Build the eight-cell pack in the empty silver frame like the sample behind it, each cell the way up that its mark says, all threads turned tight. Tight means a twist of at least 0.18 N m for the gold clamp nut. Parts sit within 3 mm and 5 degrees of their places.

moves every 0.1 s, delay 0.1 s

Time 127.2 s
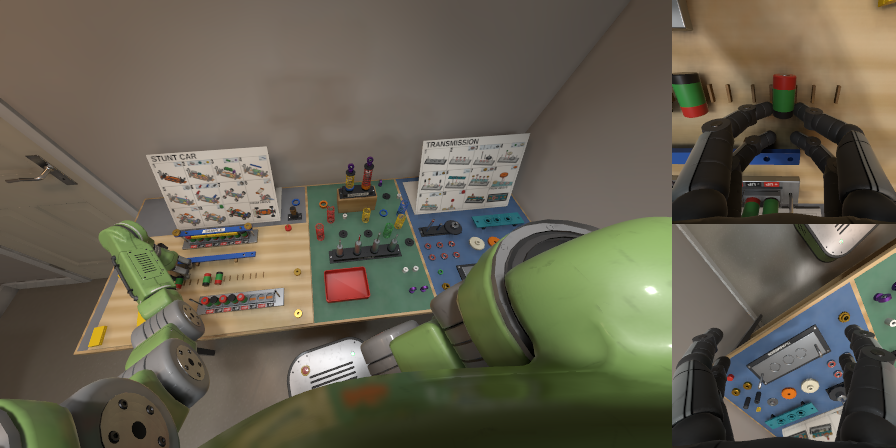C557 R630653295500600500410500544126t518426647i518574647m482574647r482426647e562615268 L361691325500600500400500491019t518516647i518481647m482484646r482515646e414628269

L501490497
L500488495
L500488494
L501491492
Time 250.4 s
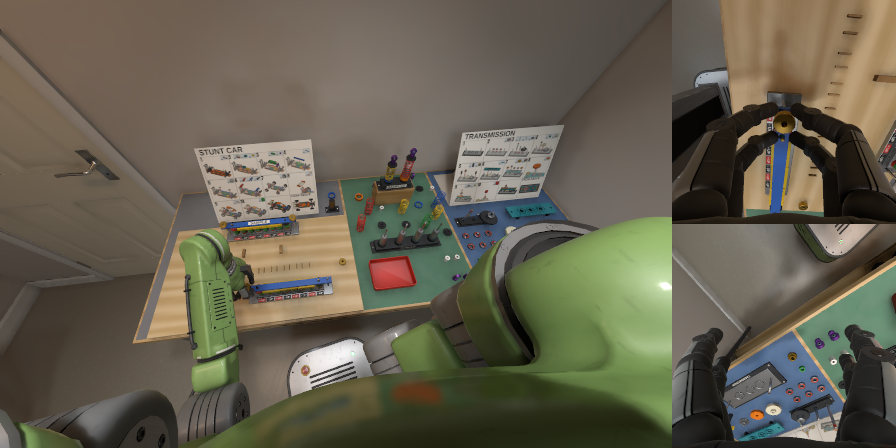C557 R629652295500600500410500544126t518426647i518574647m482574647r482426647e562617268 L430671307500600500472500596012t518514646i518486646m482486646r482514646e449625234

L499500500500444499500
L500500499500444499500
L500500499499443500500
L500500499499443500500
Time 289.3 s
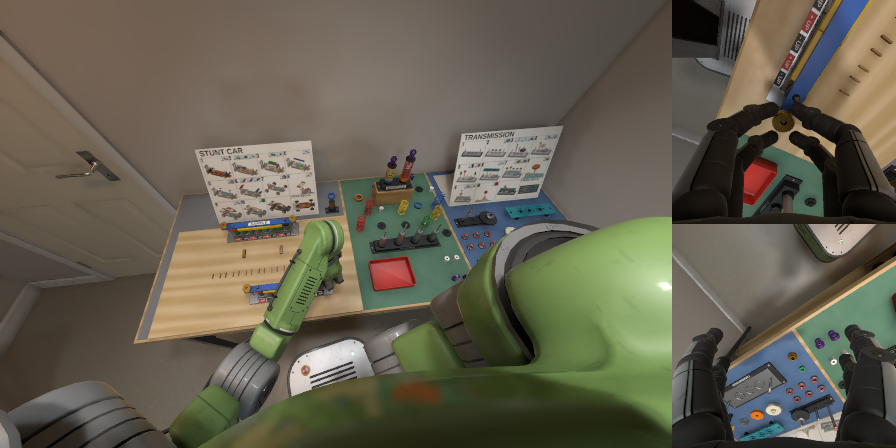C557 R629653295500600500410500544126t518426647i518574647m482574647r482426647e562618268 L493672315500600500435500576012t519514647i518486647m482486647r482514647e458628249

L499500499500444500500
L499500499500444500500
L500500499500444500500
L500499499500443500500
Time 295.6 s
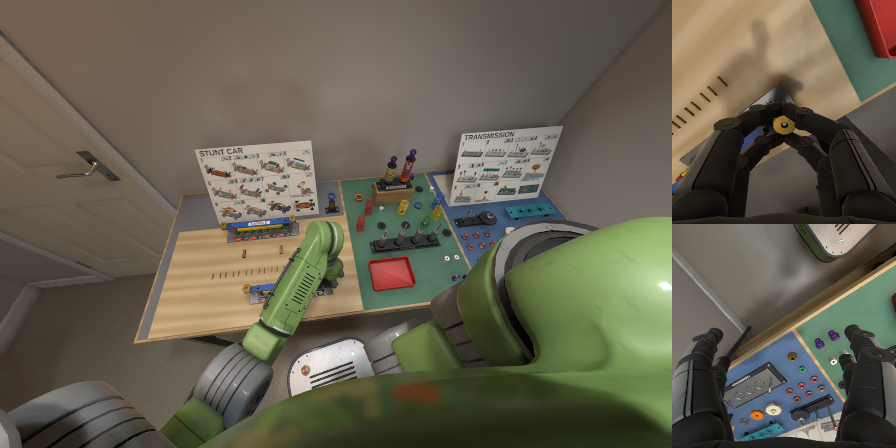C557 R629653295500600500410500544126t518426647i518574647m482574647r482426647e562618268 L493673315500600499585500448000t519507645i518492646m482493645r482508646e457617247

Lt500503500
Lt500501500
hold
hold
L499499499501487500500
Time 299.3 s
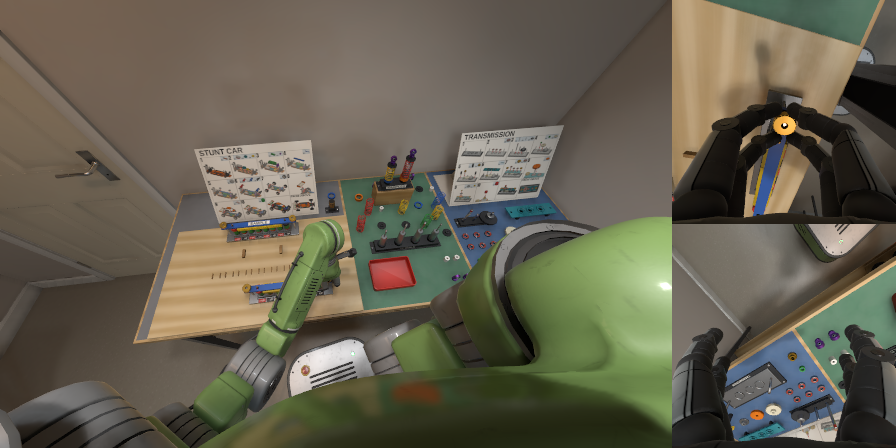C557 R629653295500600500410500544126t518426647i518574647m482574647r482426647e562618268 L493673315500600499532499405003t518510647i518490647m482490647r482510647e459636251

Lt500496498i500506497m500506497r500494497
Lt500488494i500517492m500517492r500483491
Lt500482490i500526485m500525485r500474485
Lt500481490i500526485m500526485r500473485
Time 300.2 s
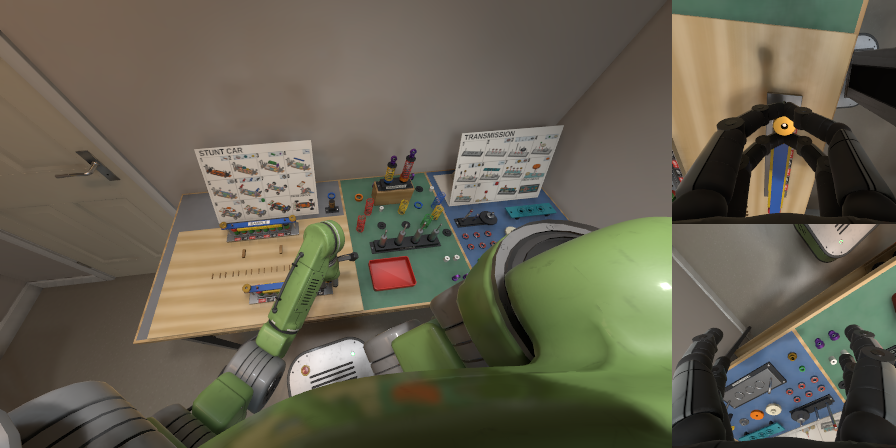C557 R629653295500600500410500544126t518426647i518574647m482574647r482426647e562618268 L493673315500600500510500400000t519505646i518495646m482495646r482505646e459635250

L499499499500552500500t500480488i500530481m500529481r500470480
L499499499500552500500t499477486i500533478m500532478r500467477
L499499499500552499500i500534477m500533477r500465476
L499499499500553499500
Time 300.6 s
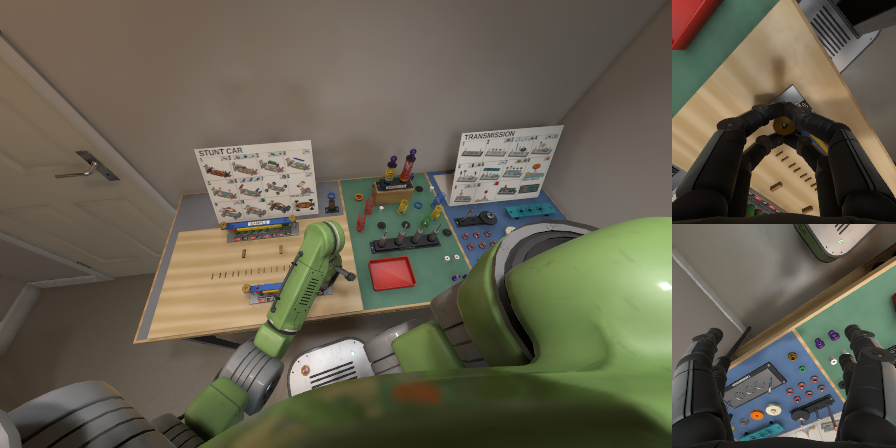C557 R629653295500600500410500544126t518426647i518574647m482574647r482426647e562618268 L493673315499600500436500423000t519504646i518495646m482496646r482505646e458633249

L499499499500553500500
L499499499501552500500
L499499499501552500500
L499499499500552500500
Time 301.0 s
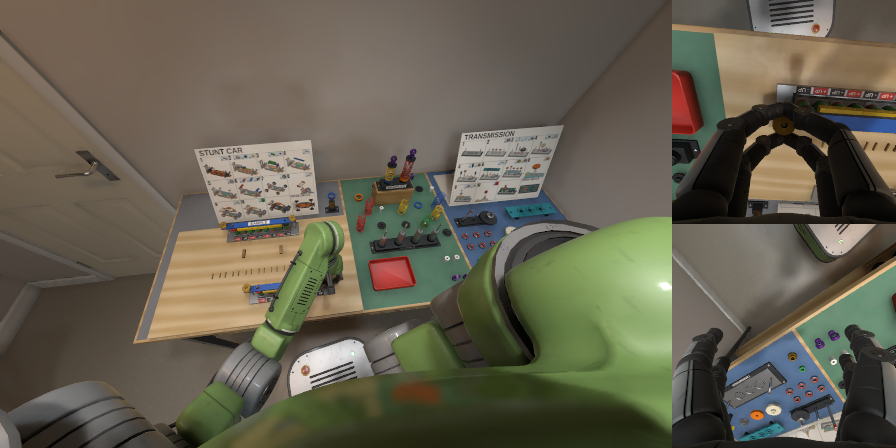C557 R629653295500600500410500544126t518426647i518574647m482574647r482426647e562618268 L493673315500600500400500493000t519504646i518495646m482495646r482505646e458630249

L499499500500552500500
L499499500500552500500
L499499499500553500500
L499499499500553500500
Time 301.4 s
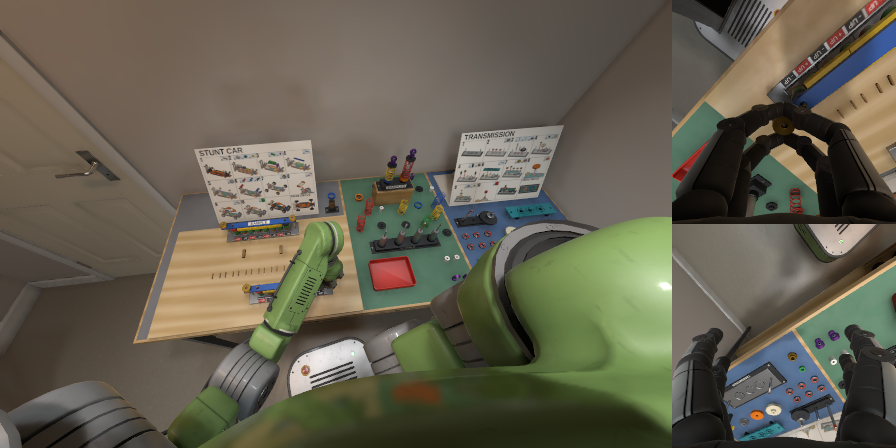C557 R629653295500600500410500544126t518426647i518574647m482574647r482426647e562618268 L493673315500600500425500566000t519504646i518494646m482495646r482505646e457627248

L499499499501552500500
L499499499501552500500
L499499499500552500500
L499499500500552500500
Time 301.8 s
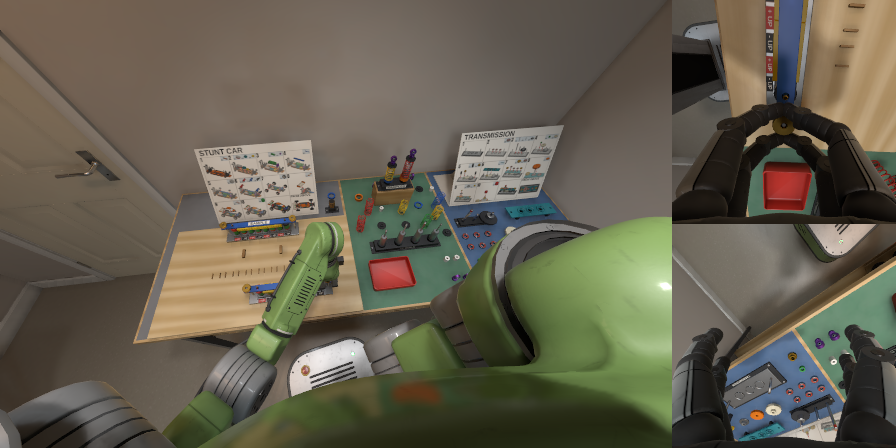C557 R629653295500600500410500544126t518426647i518574647m482574647r482426647e562618268 L493673315500600500495500600000t519504646i518495646m482495646r482505646e457624247

L499499500500553499500
L499499499500553499500
L499499499500552500500
L499499499501552500500
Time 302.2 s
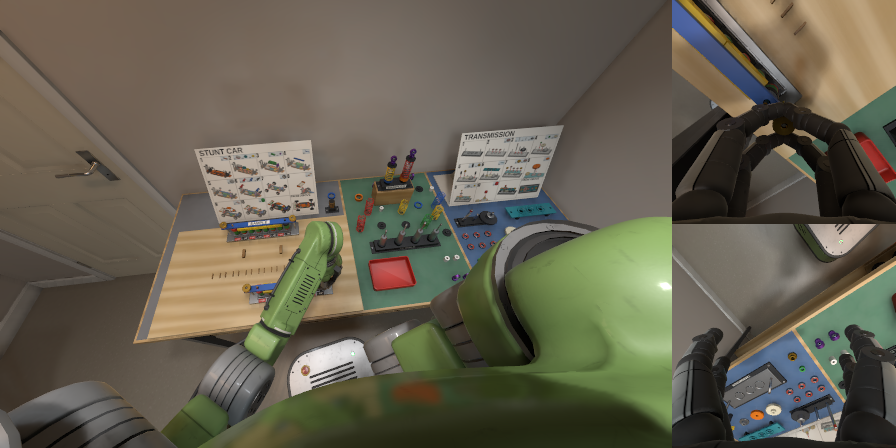C557 R629653295500600500410500544126t518426647i518574647m482574647r482426647e562618268 L493673315500600500568500573000t519504646i518495646m482495646r482505646e457620247

L499499499501552500500
L499499500500552500500
L499499500500553500500
L499499499500553499500
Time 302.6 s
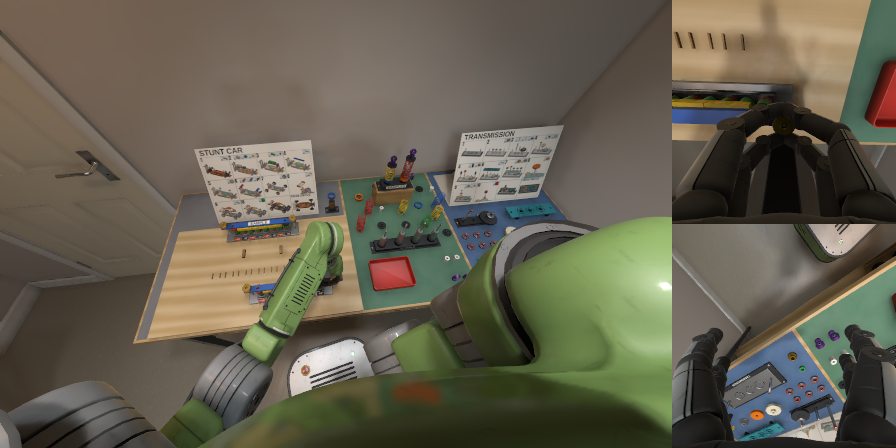C557 R629653295500600500410500544126t518426647i518574647m482574647r482426647e562618268 L493673315500600500600500503000t519504646i518495646m482495646r482505646e457617247

L499499499500540499500
L499499499500519500500
Lt500479488i500531480m500530480r500469480
Lt500484491i500525486m500524486r500475485
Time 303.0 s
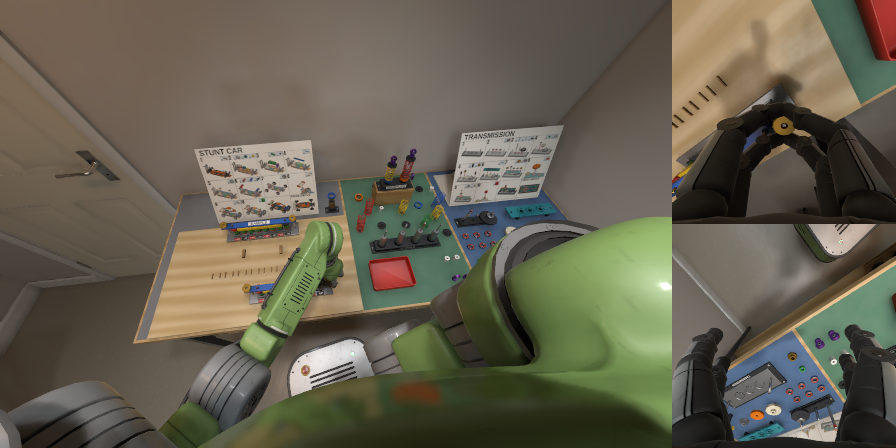C557 R629653295500600500410500544126t518426647i518574647m482574647r482426647e562618268 L493673315500600500586500448000t519504646i518495646m482495646r482505646e457615247

hold
Lt500486492i500523487m500522487r500477487
Lt500495496i500511494m500510494r500489494
Lt500506500i500497499m500496499r500503499
Lt499509501i500492501m500491501r500509501
Lr500508501
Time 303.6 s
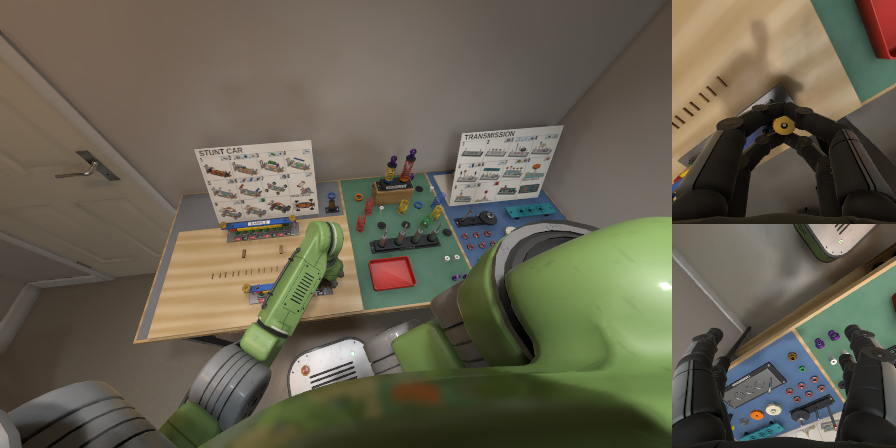C557 R629653295500600500410500544126t518426647i518574647m482574647r482426647e562618268 L493673315500600500586500448000t519507645i518494646m482494645r482506646e457615247

Li500493501r500507501
Lr500503500
hold
hold
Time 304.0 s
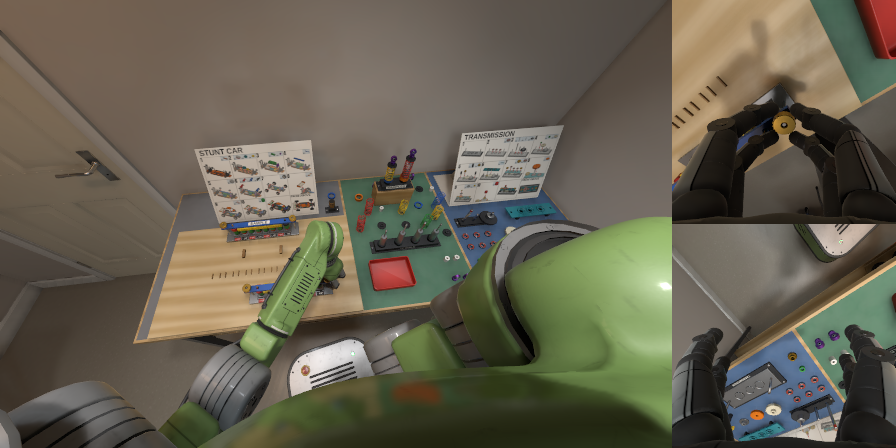C557 R629653295500600500410500544126t518426647i518574647m482574647r482426647e562618268 L493673315500600500586500448012t518514647i518486646m482486647r482514647e457615247

hold
L499498499500488500500
L499496499500465500500
L499496500500449500500
L500498500500445500500
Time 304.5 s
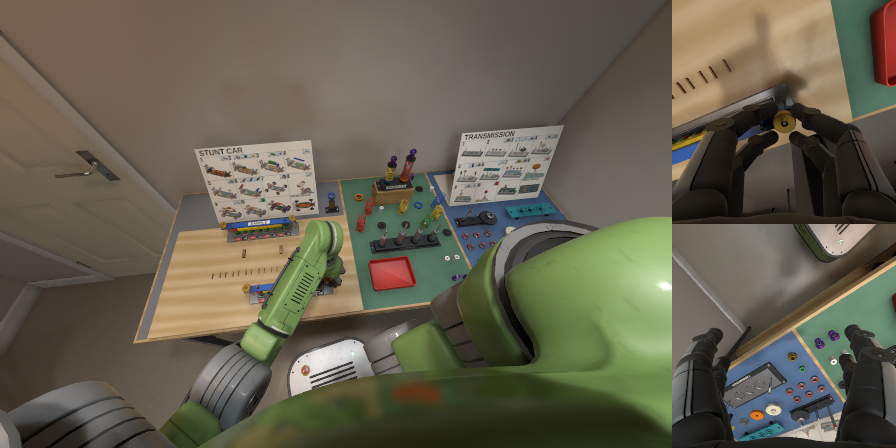C557 R629653295500600500410500544126t518426647i518574647m482574647r482426647e562618268 L493672315500600500598500481012t518514647i518486646m482486647r482514647e457616247

L500499499500444500500
L499500499500444500500
L499500499500444500500
L499499499500444500500
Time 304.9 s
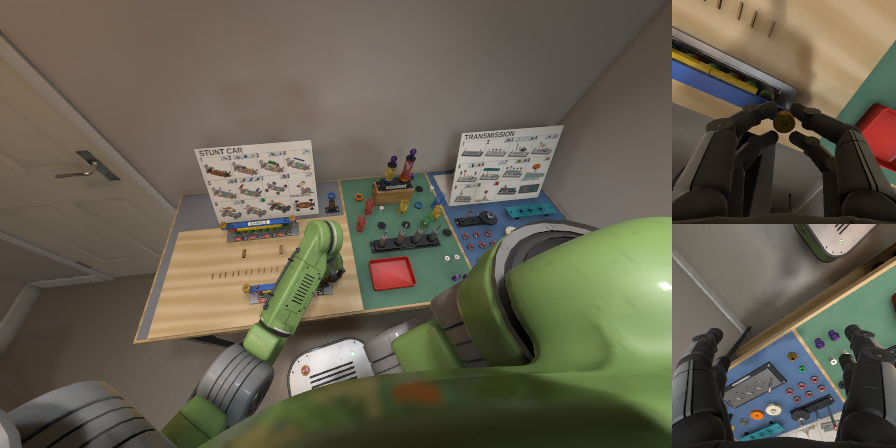C557 R629653295500600500410500544126t518426647i518574647m482574647r482426647e562618268 L493672315500600500579500561012t518514647i518486646m482486647r482514647e457620247

L500499499500444500500
L500500499500445500500
L499500499500445500500
L499499499500444500500
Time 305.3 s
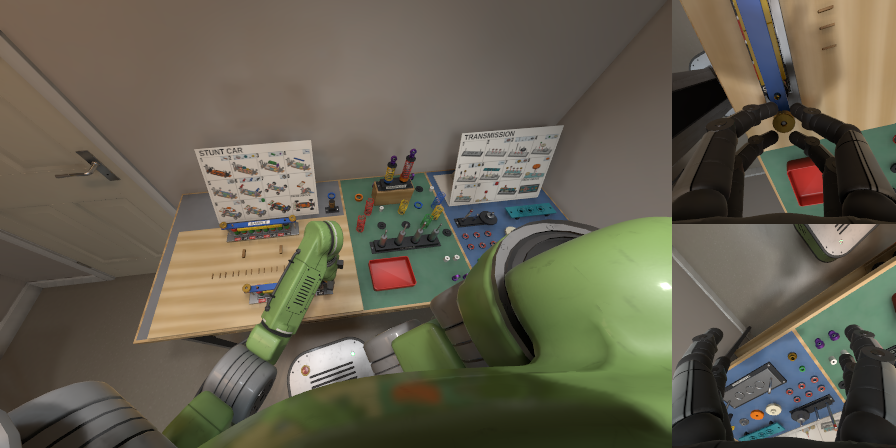C557 R629653295500600500410500544126t518426647i518574647m482574647r482426647e562618268 L493672315500600500506500600012t518514647i518486646m482486647r482514647e457624247

L500500499499444500500
L500500499499444500500
L499499500500444500500
L499499499500445500500
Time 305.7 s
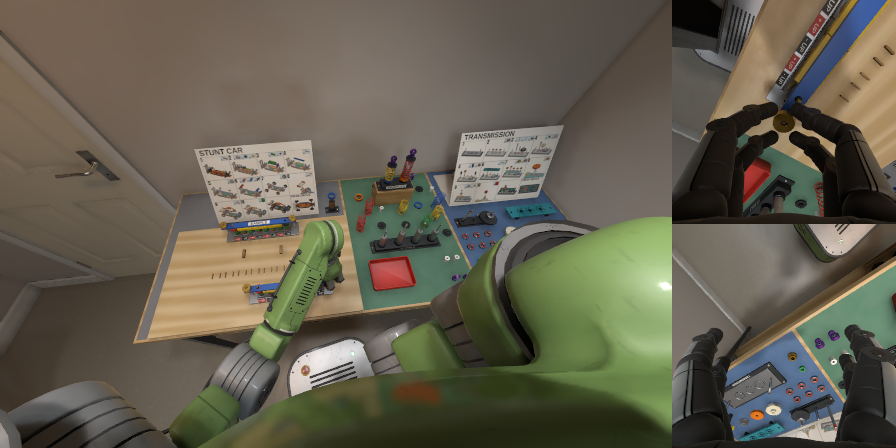C557 R629653295500600500410500544126t518426647i518574647m482574647r482426647e562618268 L493672315500600500429500570012t518514647i518486646m482486647r482514647e458628248

L499500499500444500500
L499500499500444500500
L499500499499444500500
L500500499499444500500
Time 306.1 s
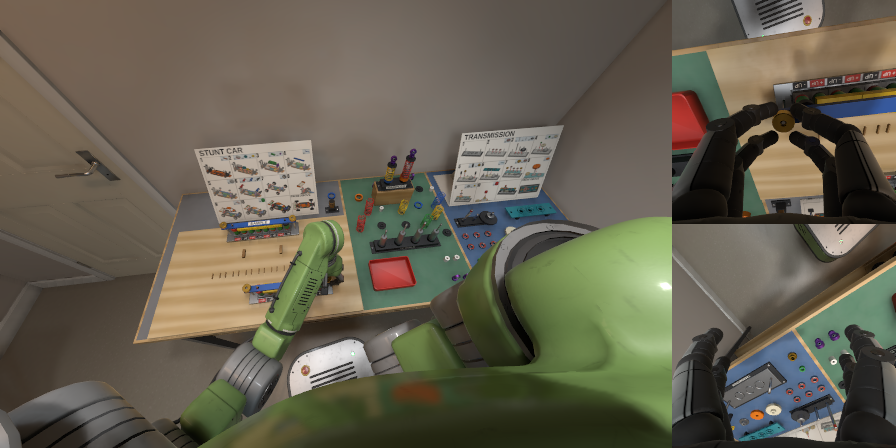C557 R629653295500600500410500544126t518426647i518574647m482574647r482426647e562618268 L493672315500600500400500493012t518514647i518486646m482486647r482514647e458632249

L500499499500444500500e501502502
L499499499500445500500e500499500
L499500499500444500500e500499500
L499501499500444500500
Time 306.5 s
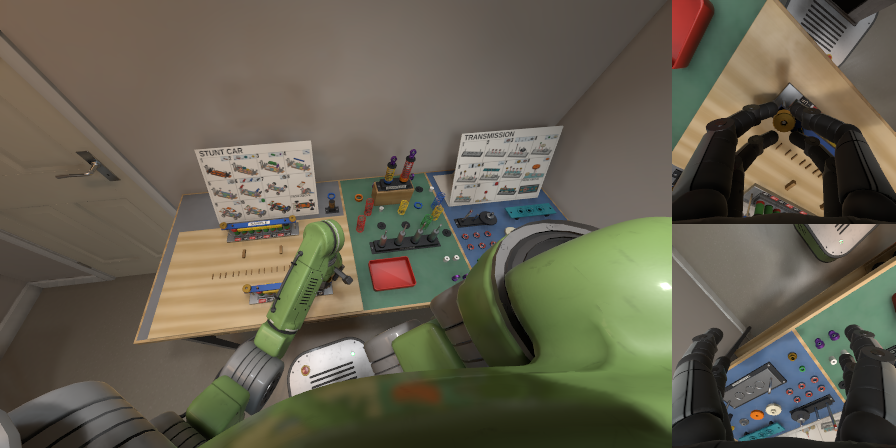C557 R629653295500600500410500544126t518426647i518574647m482574647r482426647e562618268 L493673315500600500440500420012t518514647i518486646m482486647r482514647e458633250

L499502499500444500500
L499502499500444500500e500506502
L500502499500457500500
L500501499500480500500
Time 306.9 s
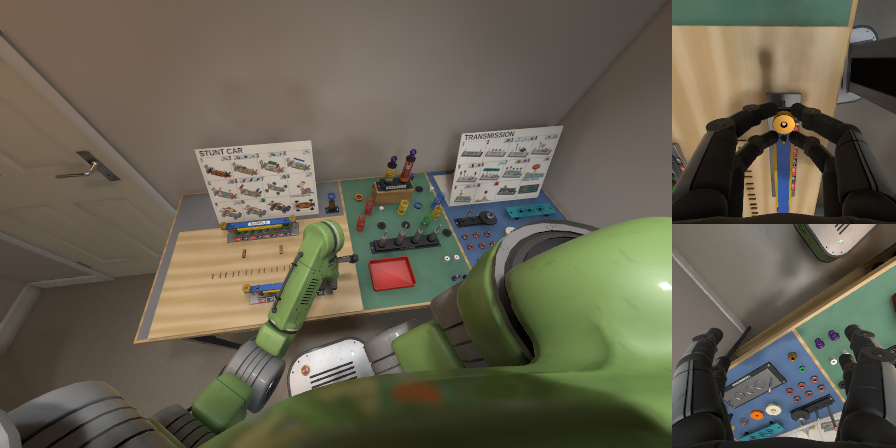C557 R629653295500600500410500544126t518426647i518574647m482574647r482426647e562618268 L493673315500600499518499402012t518514647i518486646m482486647r482514647e459635250

L499500499500495500500t500495500i500504500m500505500r500495500
L499499499
Lt500495500i500505500m500505500r500495500
Lt500495500i500505500m500506500r500495500
